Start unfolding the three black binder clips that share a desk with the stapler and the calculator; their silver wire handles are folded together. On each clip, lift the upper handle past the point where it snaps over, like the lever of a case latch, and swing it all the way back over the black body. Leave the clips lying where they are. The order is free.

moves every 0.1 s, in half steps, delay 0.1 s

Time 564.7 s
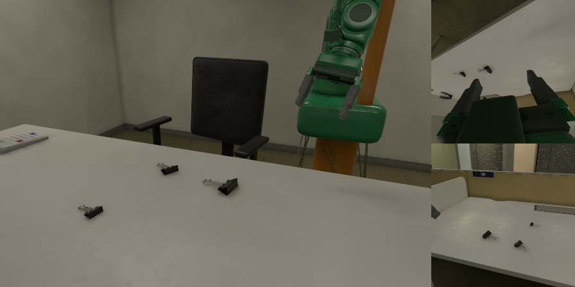C522 R565539409460586468577512437094e581427469

hold
R488500496502482506500
R468500491502452512500
R450506487506430518500e476498514
R440512487509418526500e435516527
R432516483511414530500e415528530
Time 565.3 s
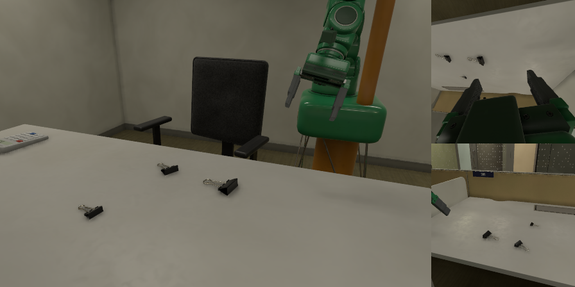C522 R556541407467582454594526478094e576427472

R426518481513416534500e412530522
R424522480513416536500e414532514
R422526482515416536500e416534506
R422530482519416536500
R422530480519418538500
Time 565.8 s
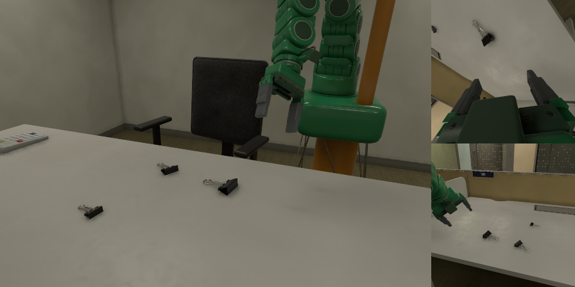C522 R535547401481582445568551553094e554435473

R428536481521418536500
R430536481521420534500
R434540483523418532500
R440540483525418528500
R446540485526418523500
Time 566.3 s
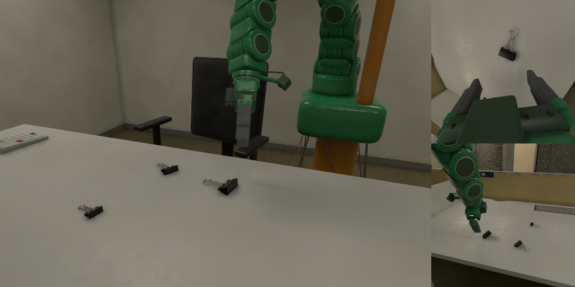C522 R519557397495588453502548588094e540444469

R454540489526420521500
R462540493528420515500
R472538491528422509500e494542412
R480534488526426505500
R490528490522436502500
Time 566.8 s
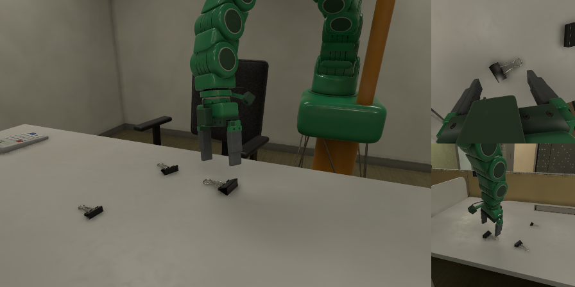C522 R507568395509597478433522571094e532457453

R496520494518454500500
R500508494508476500500
hold
R502500500
hold
R502510500
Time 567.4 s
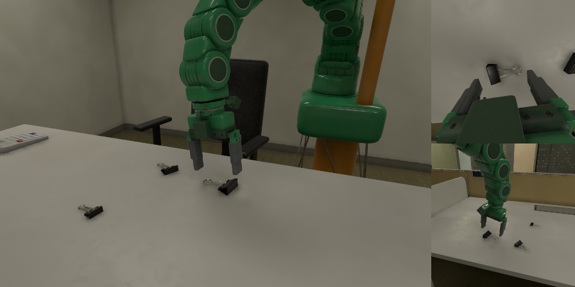C522 R506572394514599491416516551094e533463440

R504534498
R504546498
R502536498
R500522498
R500512500
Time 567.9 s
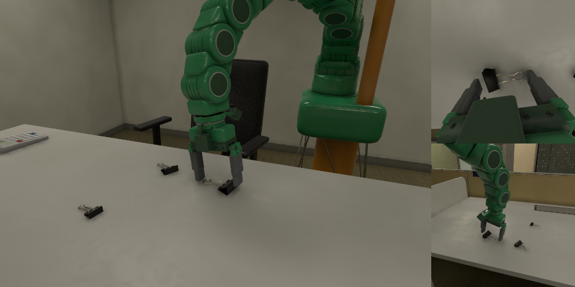C522 R507579393514599491416516551094e532469438

R500512500500500500500
R502512500
hold
hold
R502508500
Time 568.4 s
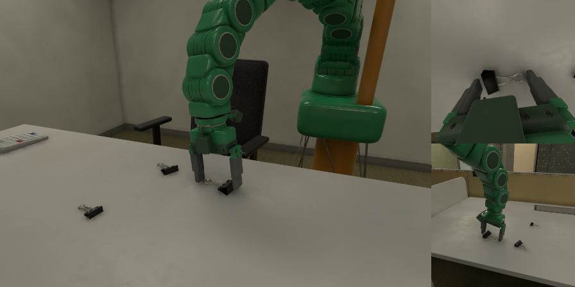C522 R507580393512599493416514552093e533469437

R502506500498500496476
hold
hold
hold
R504504498
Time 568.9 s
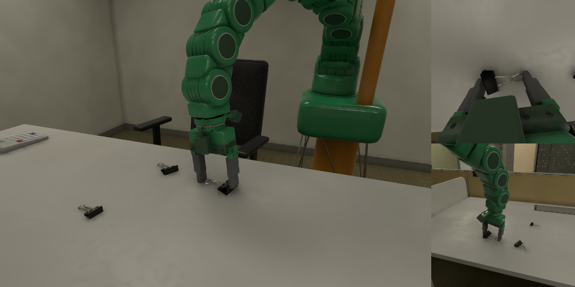C522 R506580393513599492416515552078e532469437

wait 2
R502498500504500508500
R500490500512500520500
R498486500517500528500
R498486500517500530500
R500486496517500532500
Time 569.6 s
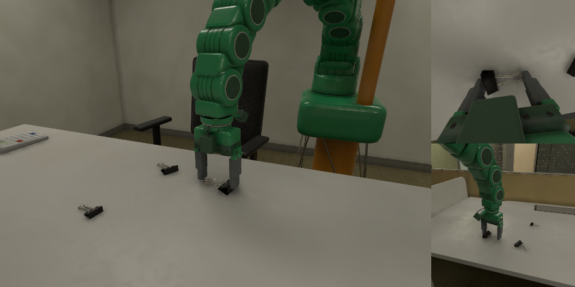C522 R506578394498600501415497552078e540464431

R504488498519500530500
R506490498519500528500
R504490498517500526500
R506492496517500526500
R506496496514500524500
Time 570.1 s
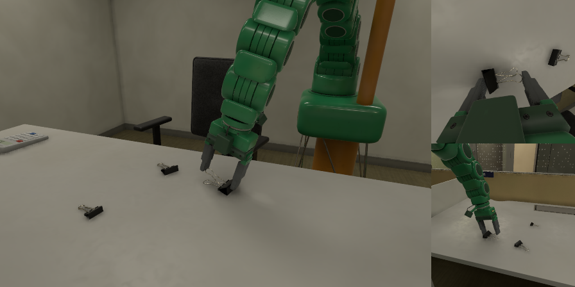C522 R507575393472594517420467549070e556464419

R504496496508500516500
hold
hold
hold
hold
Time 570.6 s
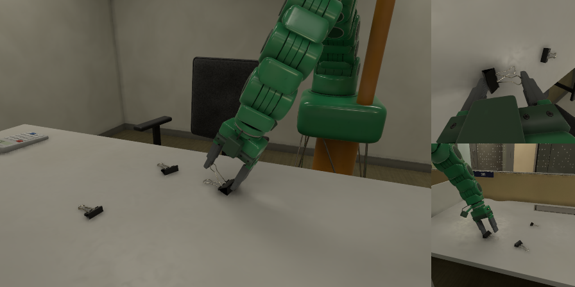C522 R508575393463590523423457547069e561465416

R500500500
hold
R500498500502500504500
R502496498506500512500
R504496498510500516500
R504496498512500518500
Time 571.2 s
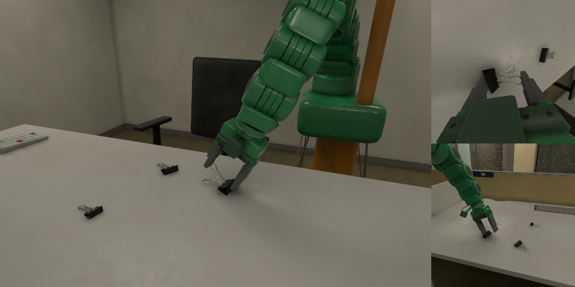C522 R508574392458587525426451546069e565467413

R502496500510500514500
R502498498504500508500
hold
hold
R500500502500500500496
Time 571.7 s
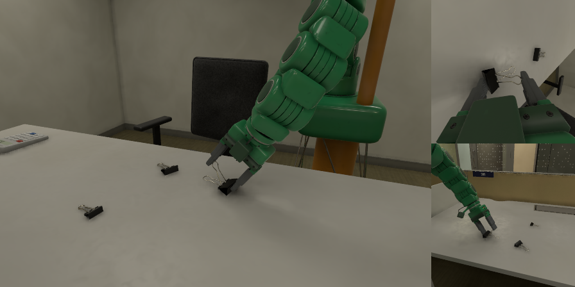C522 R508574392451582530430443543069e569470411

hold
hold
hold
hold
hold
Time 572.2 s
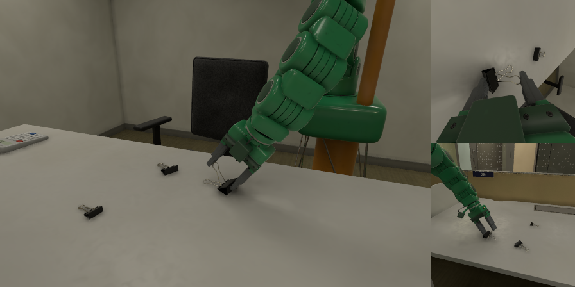C522 R508574392451582530430443543065e569469411

hold
hold
hold
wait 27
R500500500500500500495
hold
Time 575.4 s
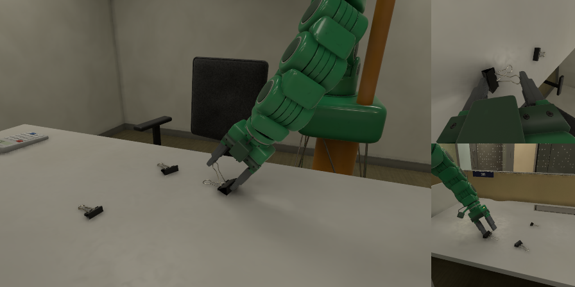C522 R508574392451582530430443543065e569470411

hold
hold
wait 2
R500500500500500500513
hold
hold
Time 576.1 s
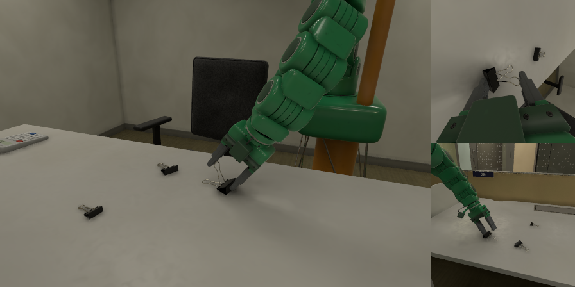C522 R508574392451582530430443543071e569470411

hold
R502500500498500494500
R504506498490500482500
R506510496481500472500
R506508496479500468500
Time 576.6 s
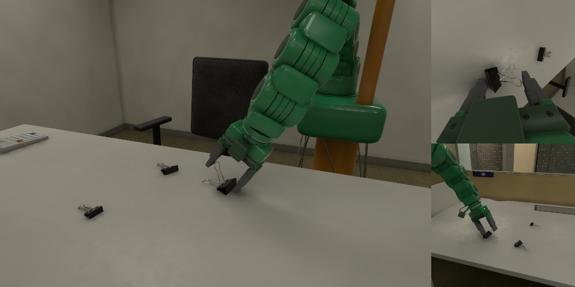C522 R509575392458587526426451546074e566468412

R506504496481500468500
R504506496479500466500
R508506496479500466500
R510506496479500468500
R512506494481500468500
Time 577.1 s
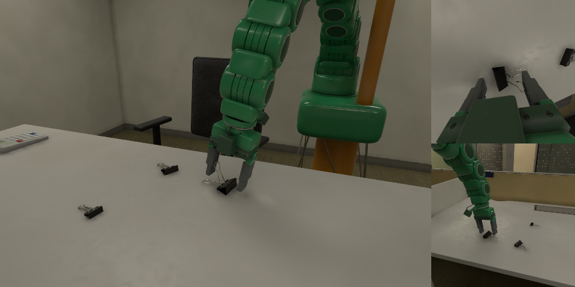C522 R511577390490599506415488552074e547463426

R512506496481500466500
R514504494479500466500
R516500492479500468500
R514500492483500474500
R508504494494500488500
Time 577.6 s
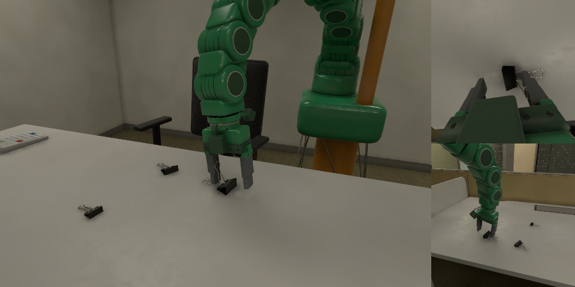C522 R515578388518598488417522551074e535467436

R502508498504500506500
R502512498510500518500
R502514500514500524500
R502514500517500526500
R502512500512500522500
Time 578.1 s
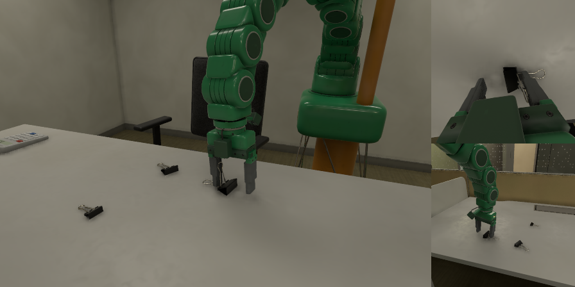C522 R515580388506600497415507552073e539466431

R502508500506500512500
hold
hold
R502472502
R500442504498500500500
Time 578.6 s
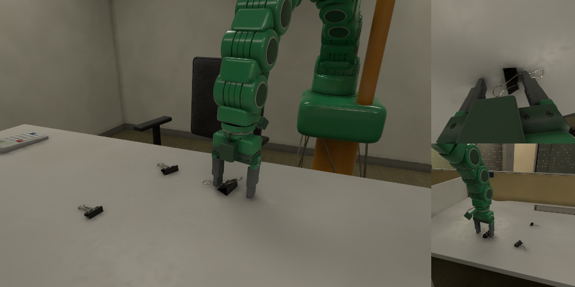C522 R516580388498600501415497552074e545465426

R484440510486504508500
R466456521472508515506
R443458535462512519500e472452601
R421462548462514521500
R409470556470514515500
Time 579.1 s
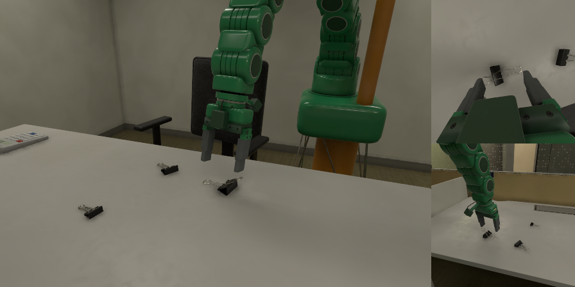C522 R504565395483596477420500560080e541450447

R403484564482514504500
R399496562494514494500
R401508560504514484500
R423520552514512476500
R443524537517510472500e450546479
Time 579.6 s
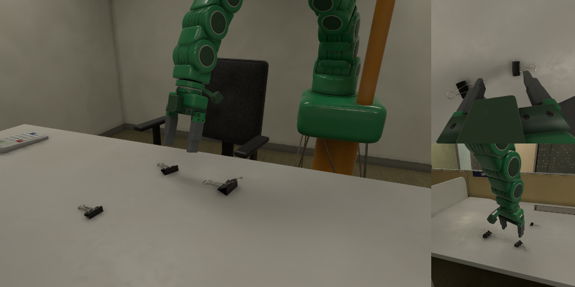C522 R479565411489596475428509569080e523456464

R454524525517508472500e453546461
R466528519517506472500
R478526510516504476500
R490516502508502486500
hold
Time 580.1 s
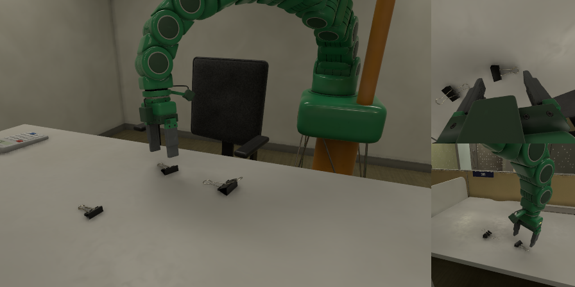C522 R471572415510599488435515574080e513469455

hold
hold
R504522500
R506544498
R506542498
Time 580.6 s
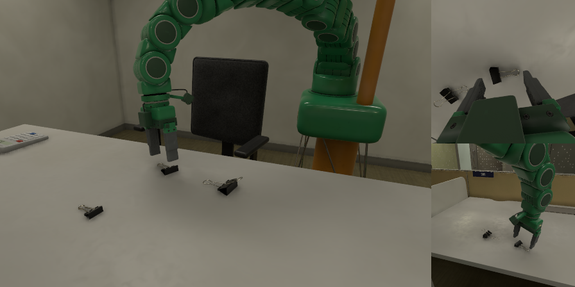C522 R471575415510599488435515574080e513470454

R502526500
R500516500500502500500
R500510500
hold
hold
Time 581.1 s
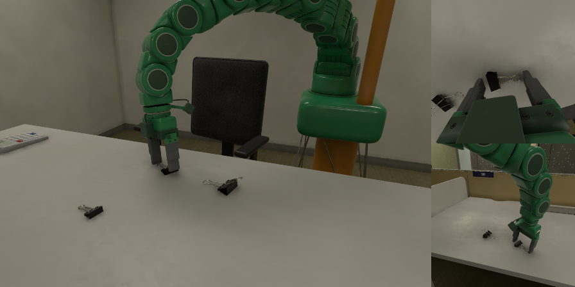C522 R472580415509599489435515575079e512475453

R500506500500500498479
hold
hold
hold
hold
hold
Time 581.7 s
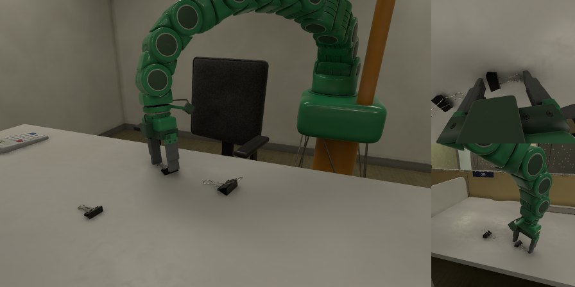C522 R472580415510599489436514575079e512475452

hold
hold
hold
hold
R502498500508500508500
R500492500516500516500
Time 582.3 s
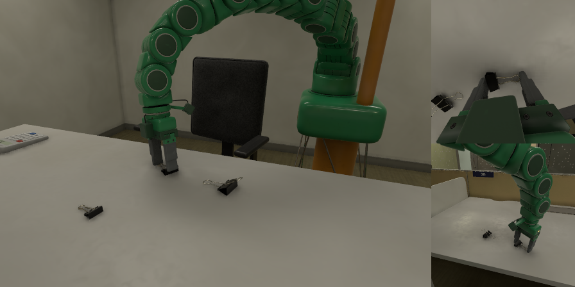C522 R471580415509599490435514575065e512475453

R500490498522498522500
R500488498526500523500
R500488498526500523500
R502488498526500523500
R502490496524500522500
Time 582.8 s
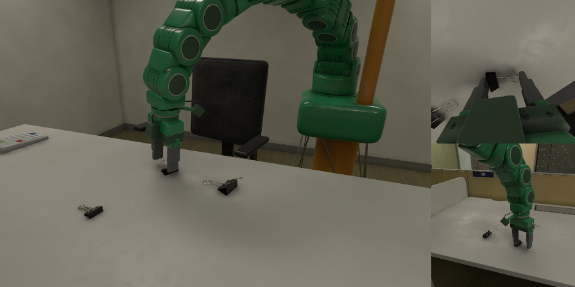C522 R472578415489599512435484574063e520471442

R504492496522500520500
R504494498522500520500
R504496496522500518500
R504498496514500512500
hold
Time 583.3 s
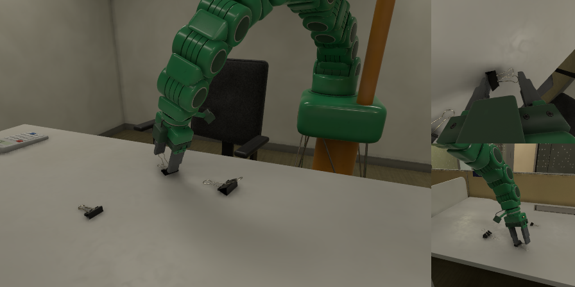C522 R472576413472590532441457568059e532473428

R500502502500500500497
R500502502500500500509
hold
R500500500
R500500500500500500490
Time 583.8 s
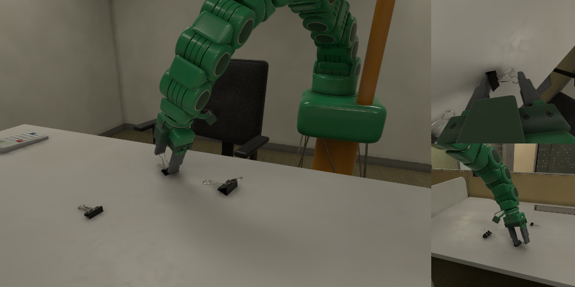C522 R472576414471590533441457568058e532473428

hold
R500500500500500500504
hold
hold
hold
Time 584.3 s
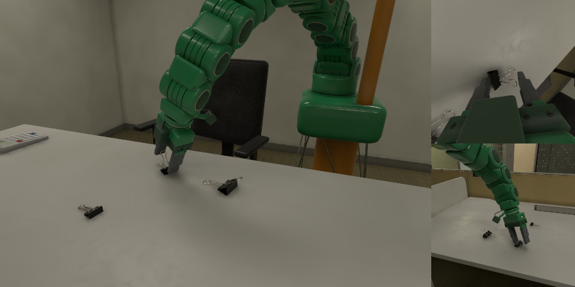C522 R472576414471590533441457568058e532473428

R500500500500500500505
hold
R502502498496500496500
R508506494486500486500
R510508490476500478500
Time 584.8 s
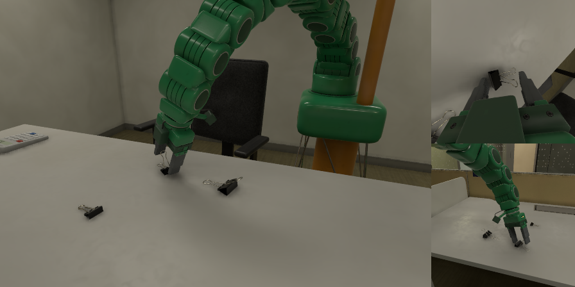C522 R473576413473592530440460569063e531473428

R508506490472500477500
R508504494471500475500
R508502494473500475500
R508502492472500477500
R508502492472500477500
